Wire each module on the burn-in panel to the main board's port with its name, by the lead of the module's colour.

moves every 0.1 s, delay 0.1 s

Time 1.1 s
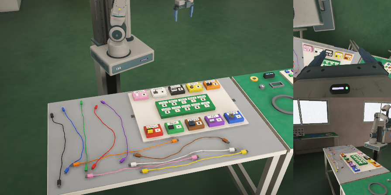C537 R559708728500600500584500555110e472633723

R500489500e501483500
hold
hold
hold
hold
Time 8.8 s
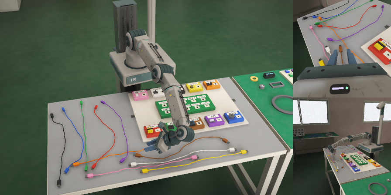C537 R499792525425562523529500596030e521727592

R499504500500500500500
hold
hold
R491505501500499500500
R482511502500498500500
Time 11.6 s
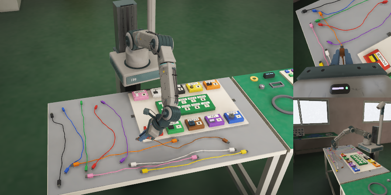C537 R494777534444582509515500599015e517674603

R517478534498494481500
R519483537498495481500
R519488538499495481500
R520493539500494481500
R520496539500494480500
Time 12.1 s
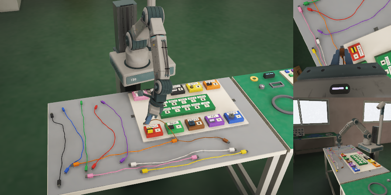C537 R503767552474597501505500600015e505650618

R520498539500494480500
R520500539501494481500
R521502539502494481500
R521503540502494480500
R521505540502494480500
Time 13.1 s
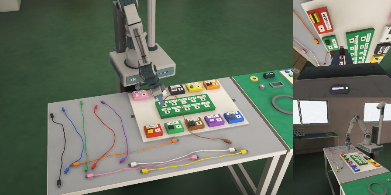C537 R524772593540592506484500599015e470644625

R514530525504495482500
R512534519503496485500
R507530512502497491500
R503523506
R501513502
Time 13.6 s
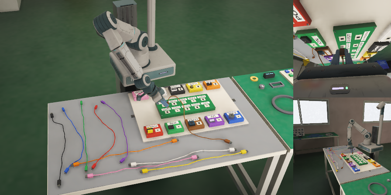C537 R530786603560579514477500597015e449667610

hold
hold
hold
hold
hold
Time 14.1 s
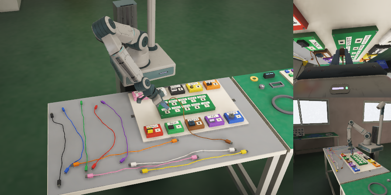C537 R530788603560579514477500597015e449668609

hold
hold
hold
hold
hold
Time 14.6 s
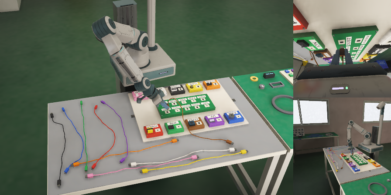C537 R530788603560579514477500597015e449668609

hold
R500506500
R501512500501500500500
R501512500
R500508500
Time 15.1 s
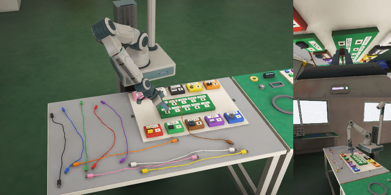C537 R530791603560579515476499597015e449672607

R499506501
R500505500
R501504500
hold
hold
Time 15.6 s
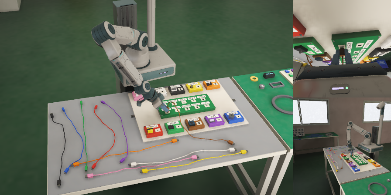C537 R530794603560579515477499597015e448674606

hold
hold
hold
hold
R501504500
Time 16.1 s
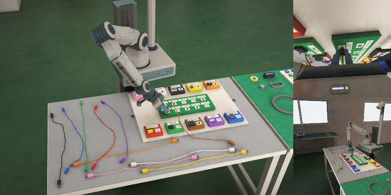C537 R530794603560579515477499597015e448674606

R501507500
R501509500
R501509500
R501508500
R501509500
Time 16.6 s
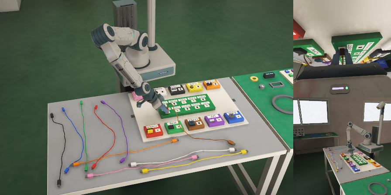C537 R530796603561578515477500597015e447676605

hold
hold
hold
hold
hold
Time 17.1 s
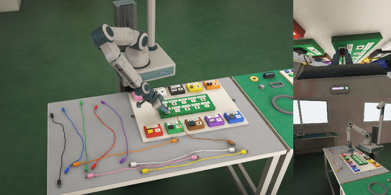C537 R530796604561578515476500597015e447677605

R501504500
R501499500
R501498500
hold
hold
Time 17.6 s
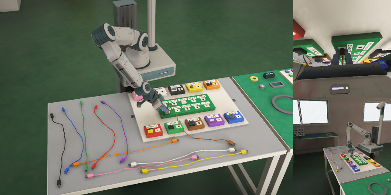C537 R530796603559579515477499597015e449675605

hold
hold
hold
hold
hold
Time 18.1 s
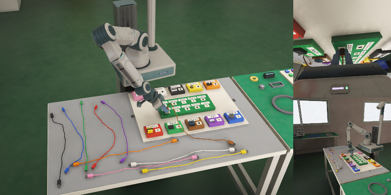C537 R530796603559579515477499597015e449675605

hold
hold
hold
hold
hold
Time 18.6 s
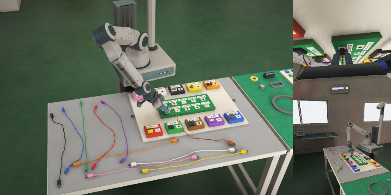C537 R530796603559579515477499597015e449675605

hold
hold
hold
hold
hold
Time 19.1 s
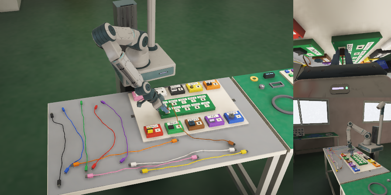C537 R530796603559579515477499597015e449675605

hold
hold
hold
hold
hold
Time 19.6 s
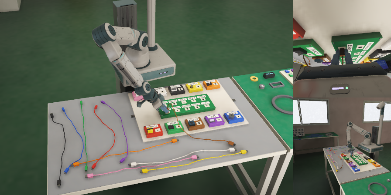C537 R530796603559579515477499597015e449675605

hold
hold
hold
hold
hold
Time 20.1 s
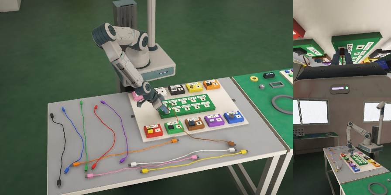C537 R530796603559579515477499597015e449675605

hold
hold
hold
hold
hold
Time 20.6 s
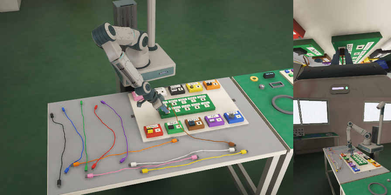C537 R530796603559579515477499597015e449675605

hold
hold
hold
R500500500500500500500
hold
hold
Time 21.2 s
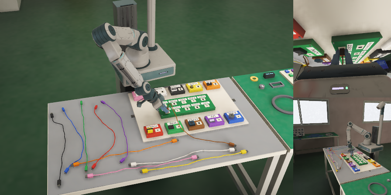C537 R530796603559579515476499597015e449674605

hold
R500500500500500500514
hold
hold
hold
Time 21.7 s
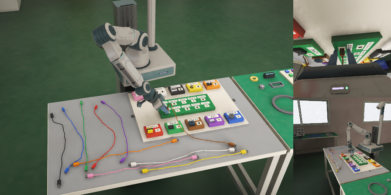C537 R530796603559579515476499597029e449675605

R499498500
R494489498500500499500
R488478495
R485466489500499501500
R487459484499496503500
R496464482498491506500
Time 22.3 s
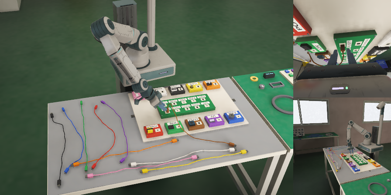C537 R525785600559580516476499597029e450661614

R505474483497486509500
R513482484496483510500
R516486484495483510500
R518490485495484510500
R519492485494484510500
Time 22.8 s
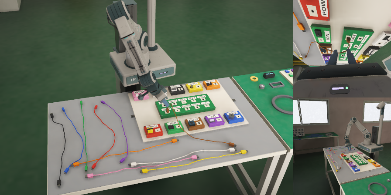C537 R529774592543588522454500589029e468651617

R521494486493484510500
R521494487493483509500
R522496488492483509500
R522497487492484508500
R523498488491484507500
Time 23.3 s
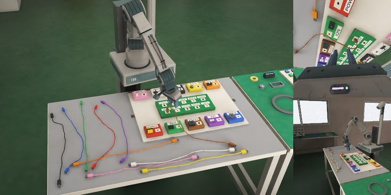C537 R540771585518596520428499569029e491649617

R523498488491484507500
R523499489490483507500
R523499489490484506500
R523500489490484505500
R523499488489484505500
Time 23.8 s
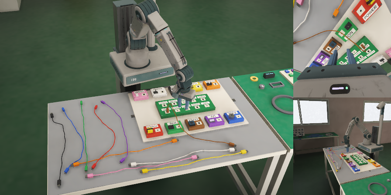C537 R552770579503600506411500546029e505650618

R523499489489483504500
R523499489489483503500
R522500489489484503500
R523500489488484502500
R524500489488484501500e521501510
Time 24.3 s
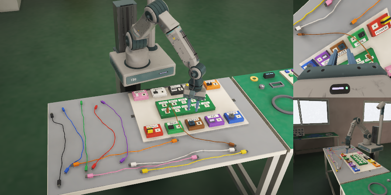C537 R564770573497599487402499518029e516652621

R523501489488483500500
R523501489488483500500
R522502489488484500500
R523503489489484499500
R523504489489484498500
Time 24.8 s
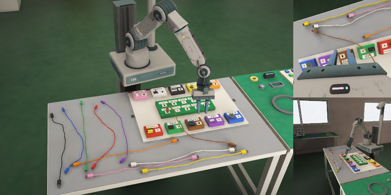C537 R576771567504594466401499488029e525653625

R522504489488483497500
R521505490488484496500
R520506491490485496500
R518507491491486496500
R515508492492487496500
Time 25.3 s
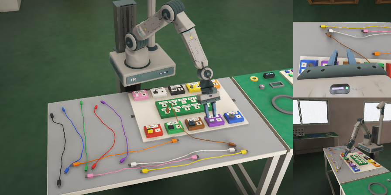C537 R587774562520586453408500461029e538656633

R514507495494489496500e556523545
R515504495494490496500e545526536
R513505491493490496500
R514510491492487495500
R517513491491485493500
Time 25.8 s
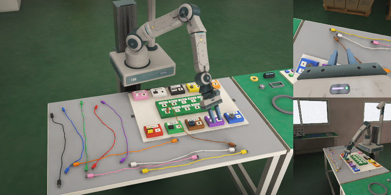C537 R594778558536578449418500443029e561670649

R517516491490484492500
R515517491491484492500
R514521492492485492500
R512524492494488493500
R509523494497493496500
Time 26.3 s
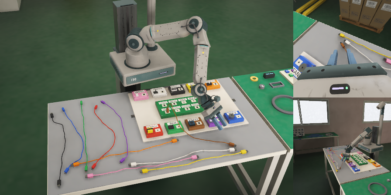C537 R602787554560564451437500422029e570691646

R506518496
R503509498
hold
R499500500500500500500
hold
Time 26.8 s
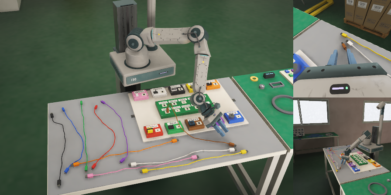C537 R605793552563562453440500420029e571696644

R502501499500498500500
R508504493500493500500
R513507486500488500500
R516510483500483500500
R515512484500481500500
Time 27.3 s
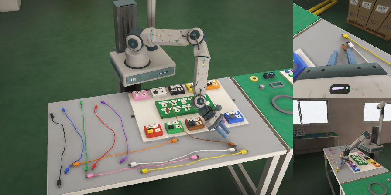C537 R608795549568562461450500413029e568701636

R513514487500482500500
R510516490500485500500
R506515495500491500500
R502511498
R501506500
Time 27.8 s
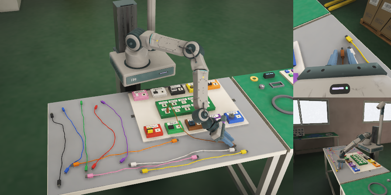C537 R614802544575562479473500404029e564711626

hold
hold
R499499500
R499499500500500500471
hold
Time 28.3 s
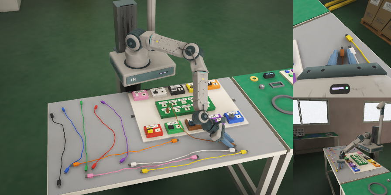C537 R614804544576562479473500404017e563713625

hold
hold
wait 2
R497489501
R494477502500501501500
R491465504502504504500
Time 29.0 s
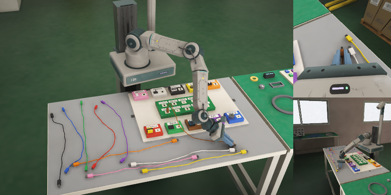C537 R613799544575562478472500404011e564709627

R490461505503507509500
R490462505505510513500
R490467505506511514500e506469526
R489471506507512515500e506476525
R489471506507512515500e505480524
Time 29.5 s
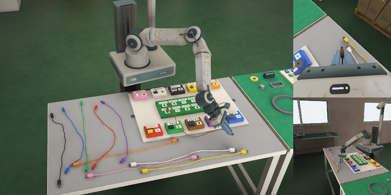C537 R608783546559576474459501409011e566694636

R488471507507512514500
R487472508508512514500
R485474510509512514500
R484476512510512513500
R483479515510511512500
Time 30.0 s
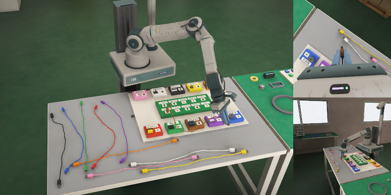C537 R600767551530593477439500421011e568685647

R481481517511511512500
R480485519511512512500
R479489520512512512500
R479495522513512511500
R479499523513512510500e503506501
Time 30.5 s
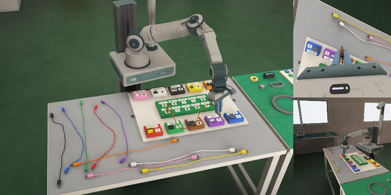C537 R590760561506600493423500436011e569684650

R479505524513511510500
R479509524513511509500
R481514521514511508500
R482518519514512508500
R485524516515512508500
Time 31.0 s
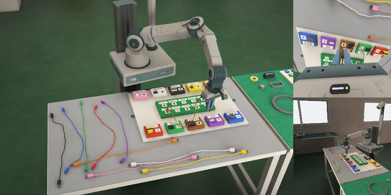C537 R580766573492598516412500453011e570689648

R488527514515512507500
R490530510515511506500
R492531508515511505500
R495533506514511504500
R496533504512509503500
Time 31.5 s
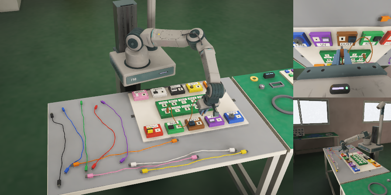C537 R575781578487589544404500472011e568701635

R498529502507505502500
R499522501
R500512500
hold
hold
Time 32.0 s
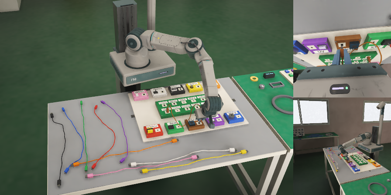C537 R574790579488586550403500477011e566708630

hold
R499503502501500500500
R499506503
R499507503
R500505501
R500504500
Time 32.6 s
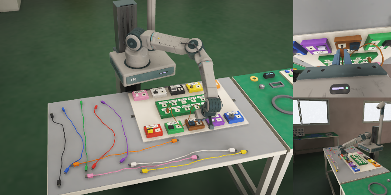C537 R574792579488586550403500477011e566709630

R499505500
R499506500
R500505500
R500506500
hold
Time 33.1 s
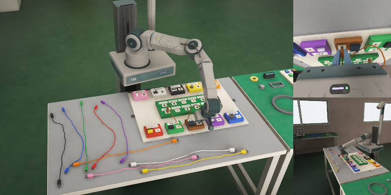C537 R574794579488585551403500477011e566710630

hold
R500502500e502502503
R500497500e502499503
R500493500e502497503
R500491500
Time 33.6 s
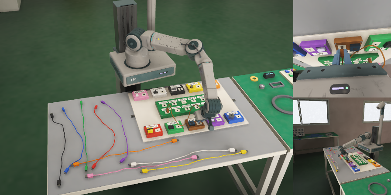C537 R574793579488586550403500477011e566710630

R500494500
hold
hold
R499503501
R498506501
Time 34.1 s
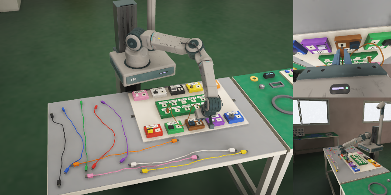C537 R574792580488586550403500477011e567709631

R499507501
R499506500
R500505500
R500505500
R499504500
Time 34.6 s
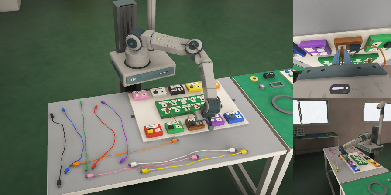C537 R574794580488586550403500477011e567711631

hold
hold
R499507500
R499512500
R499514500
R499515500
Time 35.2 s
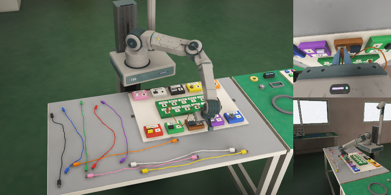C537 R574796580488585551403500477011e566712630

R499516500
hold
hold
R499514501
hold
